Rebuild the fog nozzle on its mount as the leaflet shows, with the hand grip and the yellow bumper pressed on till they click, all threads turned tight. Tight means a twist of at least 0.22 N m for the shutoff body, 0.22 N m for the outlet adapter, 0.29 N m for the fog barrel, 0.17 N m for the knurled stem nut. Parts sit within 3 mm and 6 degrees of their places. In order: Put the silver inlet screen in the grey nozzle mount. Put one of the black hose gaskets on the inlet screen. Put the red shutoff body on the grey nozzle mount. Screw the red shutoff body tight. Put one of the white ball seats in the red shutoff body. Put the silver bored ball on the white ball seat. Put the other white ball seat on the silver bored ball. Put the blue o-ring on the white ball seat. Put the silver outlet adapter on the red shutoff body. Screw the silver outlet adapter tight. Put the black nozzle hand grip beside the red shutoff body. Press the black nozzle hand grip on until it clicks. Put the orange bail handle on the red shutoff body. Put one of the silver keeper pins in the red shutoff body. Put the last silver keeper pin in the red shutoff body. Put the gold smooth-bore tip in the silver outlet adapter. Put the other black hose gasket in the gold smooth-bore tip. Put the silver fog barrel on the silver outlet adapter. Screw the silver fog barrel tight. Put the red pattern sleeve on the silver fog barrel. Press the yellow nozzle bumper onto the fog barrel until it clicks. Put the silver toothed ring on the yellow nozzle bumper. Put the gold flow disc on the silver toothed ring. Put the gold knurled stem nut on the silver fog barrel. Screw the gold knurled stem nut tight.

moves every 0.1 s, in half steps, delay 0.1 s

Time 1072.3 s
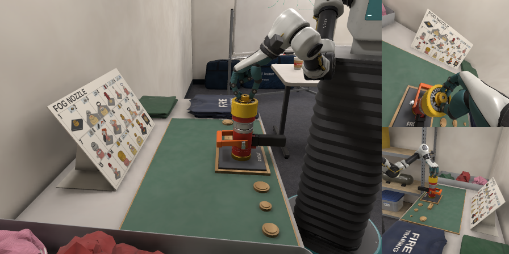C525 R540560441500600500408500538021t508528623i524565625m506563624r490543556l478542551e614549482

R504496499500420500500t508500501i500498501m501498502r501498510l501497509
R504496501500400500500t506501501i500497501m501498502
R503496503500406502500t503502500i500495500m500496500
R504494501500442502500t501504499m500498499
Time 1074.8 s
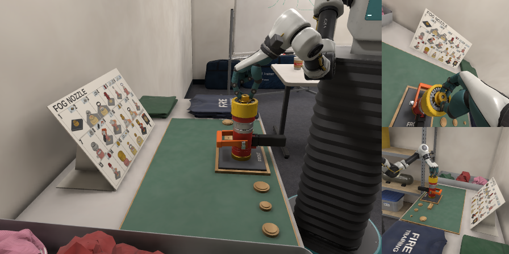C525 R540560442499600500410499544013t510532623i524562625m506559624r490543556l478542551e613548481

Rt516520493m499494497
R501496496500502500500t515519493i498490496
R501496496500516500500t515519494m500495498
R500496498500530500500
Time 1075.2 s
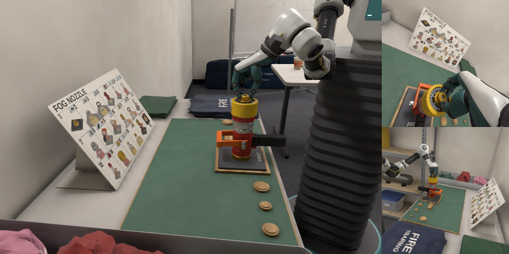C525 R540560442500600500411499545013t510532623i524562625m506558624r490543556l478542551e613548481

R500496498500524500500t516521492i497489496
R499496496
hold
hold
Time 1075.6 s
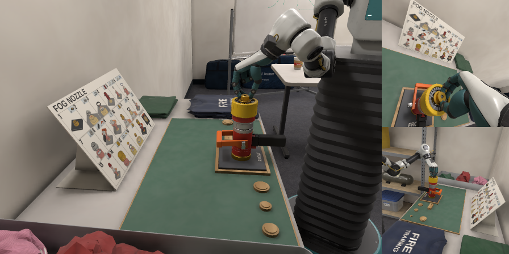C525 R541560442500600501418500557011t511533623i523562625m506555623r490543556l478542551e612546479

Rt508510497i499493498m500499499
Rt500499500i500499500m500499500
Rt500498500i500502500m500502500
Rt501496500i500504500m500505500
Rt504493500i500509500m500513501r500499502l500499501
R501496494500500500500t506493501i500506501m500514502r500500504l500500503
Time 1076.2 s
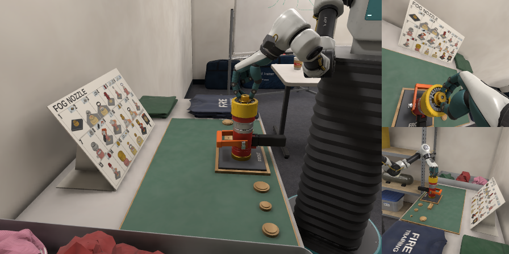C525 R540560442500600500418499557019t509528623i523565625m506559623r490543556l478542551e612546479

Rt507494501r500499504l500499504
Rt503498501m501504501r500498506l501497504
R505486505t501501501r500498505l501498505
R508468510r500500503
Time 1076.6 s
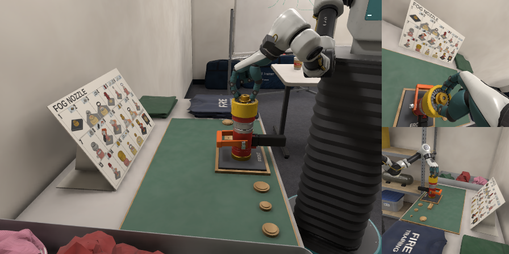C525 R540560441500600501418499557034t515522624i523570626m506571625r490541562l478539556e611545479

R489454502t500494500i500508500m500507500r500500502
R458452485r500500502l500500502
R426460482
R411470497
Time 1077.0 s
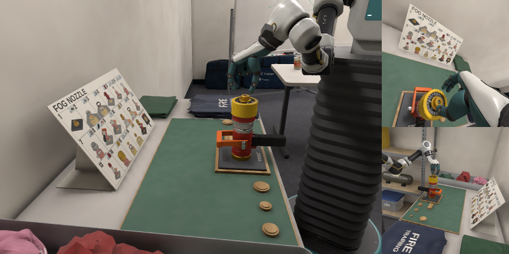C525 R534552440500600501418499557045t515517624i524577626m506577625r490541565l478539559e604538476

R414478531
R433482565l501500500
R455488587
R475492591
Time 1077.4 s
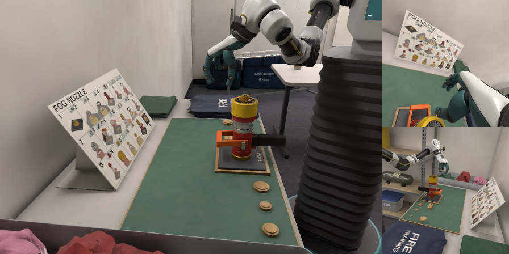C525 R518549448500600501418500557047t515516624i524578626m506578625r490541566l479539560e592537483

R483494578
R486496558
R488496536502500500500
R495496515
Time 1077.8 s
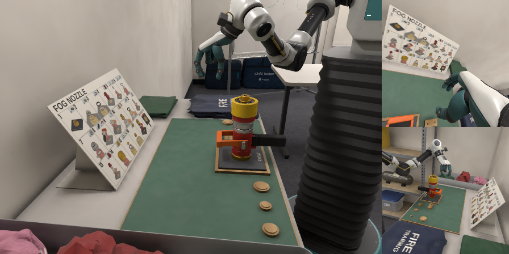C525 R513549463500600500418500557047t515516624i524578626m506578625r490541566l479539560e588541492

hold
hold
hold
hold
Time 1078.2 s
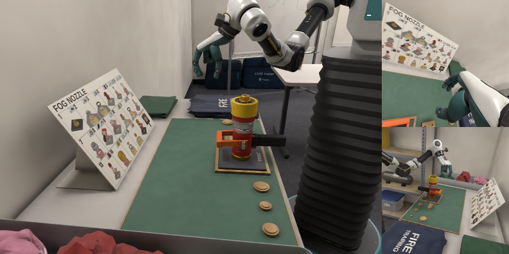C525 R513548463500600501418499557047t515516624i524578626m506578625r490541566l479539560e588541492

R502496502
R502498502
R502498502
hold
hold
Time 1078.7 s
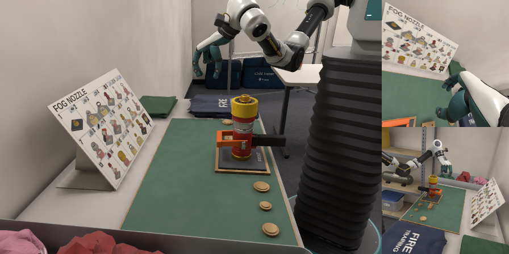C525 R513549464500600501418499557047t515516624i524578626m506578625r490541566l479539560e588541492

hold
R504496501
hold
hold
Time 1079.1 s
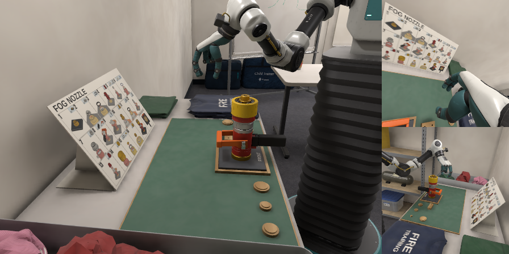C525 R513549464500600501418499557047t515516624i524578626m506578625r490541566l479539560e588541492

hold
hold
hold
hold
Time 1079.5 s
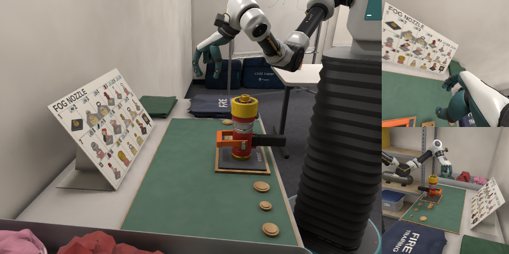C525 R513549464500600501418499557047t515516624i524578626m506578625r490541566l479539560e588541492

done
